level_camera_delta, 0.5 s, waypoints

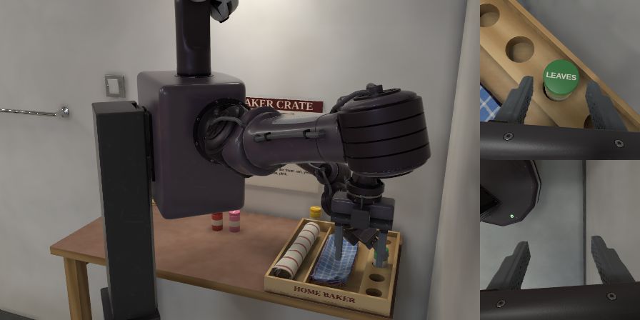R 229 431 809, -1 100 0, 94 1 -35, 66. L 375 596 1158, 61 77 21, 33 0 -94, 56. Base. Camera 672, 0 28 96, 100 0 0

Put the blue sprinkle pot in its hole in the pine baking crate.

R500500500500500500500 L472460505500490500500 B500500500
